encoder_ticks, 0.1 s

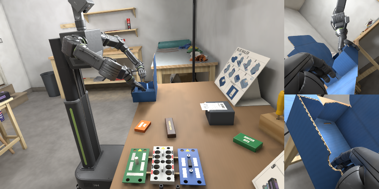R joints 67 31 -109 120 25 -67 81, 374 -19 879, -10 -5 -99, 89 45 -11, 66, tips 13 3 105, 18 82 105, 2 82 104, -10 76 102, -23 78 91. L joints 47 76 -97 89 5 57 40, 364 279 901, 17 -61 -77, -20 75 -64, 43, tips 13 -11 105, 18 -67 106, 3 -67 105, -10 -67 103, -23 -69 92. Torso joints 813. Base. Camera 619 -1187 1360, -16 91 -38, 99 14 -10
2810,2400,806,3410,2332,1289,2965,66,13,3,105,18,82,105,2,82,104,-10,76,102,-23,78,91,2581,2909,943,3062,2103,2694,2502,43,13,-11,105,18,-67,106,3,-67,105,-10,-67,103,-23,-69,92,813,0,0,2048

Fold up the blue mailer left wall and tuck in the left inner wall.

2809,2389,802,3385,2367,1299,2948,66,13,1,105,18,81,106,4,79,105,-10,76,102,-23,79,90,2507,2823,954,2954,2186,2762,2410,43,13,-12,105,18,-68,106,4,-68,105,-10,-67,103,-23,-70,92,812,0,0,2048
